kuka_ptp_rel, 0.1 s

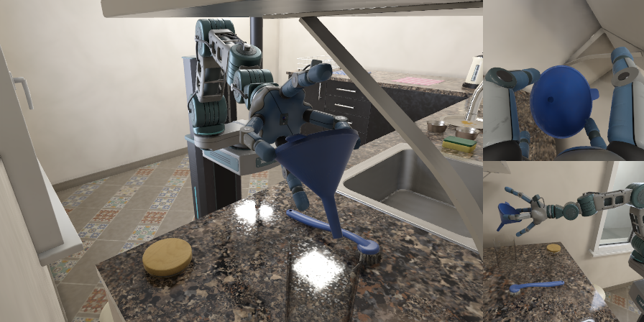R joints 92 -74 23 92 6 -16 92, 678 -398 296, 91 -39 -15, -39 -92 0, 106, tips 0 -61 157, 102 0 154, 0 64 158, -102 0 154. Torso joints 594. Camera 927 -721 450, -71 57 -40, 63 77 -3

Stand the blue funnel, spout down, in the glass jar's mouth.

PTP_REL {A1 -0.61, A2 0.71, A3 -0.45, A4 -0.32, A5 -0.29, A6 3.59, A7 0.15}
GRIP(90.7)
